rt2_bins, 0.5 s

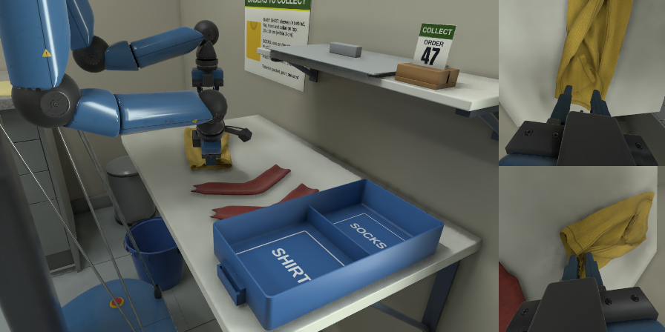R 392 -39 854, 19 54 -82, 30 77 57, 16. L 467 155 937, 0 1 -100, -94 33 1, 36. Base. Camera 73 -860 1257, 43 79 -44, 88 -47 1

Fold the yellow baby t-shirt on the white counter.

0 125 115 141 127 135 117 201 128 128 128 128 128 128 158 128 128 128
